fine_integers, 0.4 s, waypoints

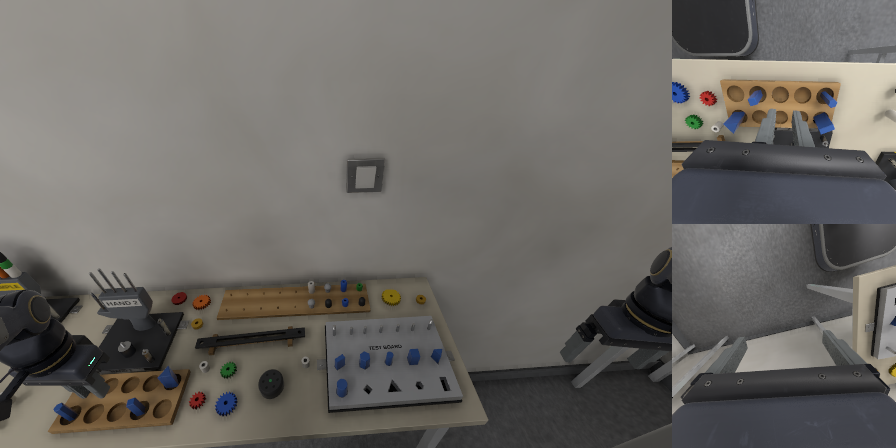R 268 -526 153, 0 0 -100, 19 98 0, 110. L 323 425 99, 0 -1 -100, 10 100 -1, 23. Base. Camera 58 -9 658, 79 -7 -60, -9 -100 0
26756,-52625,15292,3067,31259,46,11000,32286,42511,9932,-1511,-31362,178,2273,0,0,0

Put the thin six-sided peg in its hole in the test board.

26767,-52605,15304,3068,31262,35,11000,31649,50768,8325,-3261,-31205,113,2273,-16,15,-1
